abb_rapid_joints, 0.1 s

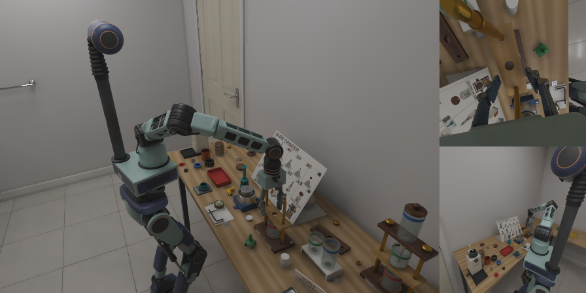R joints 96 59 54 84 129 -63 -107, 288 -514 916, 1 -1 -100, -97 25 -1, 68. Torso joints 388. Base. Camera -450 -1165 1737, 53 70 -47, 78 -62 -5
MoveAbsJ [95.7,58.6,53.8,84.1,129.3,-62.7,-107.2], vmax, fine, tool0;
g_MoveTo 68.0;
Set_torso [388.3];
Set_base [0.0,0.0,0.0];

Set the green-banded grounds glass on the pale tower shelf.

MoveAbsJ [96.0,57.6,54.6,83.5,130.2,-64.1,-107.8], vmax, fine, tool0;
